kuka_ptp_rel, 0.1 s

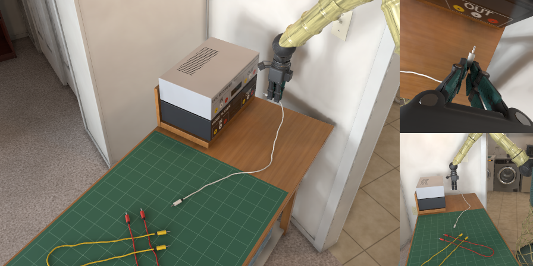R joints 152 34 -41 99 -4 -36 -24, 515 -775 106, 3 -1 -100, -41 -91 0, 10. Torso joints 591. Camera 599 560 1105, 12 -73 -68, -99 -16 0

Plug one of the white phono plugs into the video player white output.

PTP_REL {A1 -0.63, A2 0.34, A3 0.42, A4 -0.74, A5 0.03, A6 -0.13, A7 0.07}
GRIP(0.1)
